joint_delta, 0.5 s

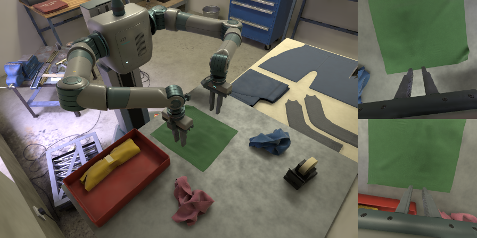R joints 104 34 -108 92 -80 77 -38, 664 -189 83, 3 3 -100, 100 6 3, 29. L joints 88 24 -84 91 -92 90 -19, 649 66 82, 4 -7 -100, -100 -6 -3, 26. Torso joints 658. Base. Camera 1126 -593 887, -51 45 -73, 70 71 -5

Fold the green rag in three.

R450394498257525522359500 L497406476257491511365500 B500500500
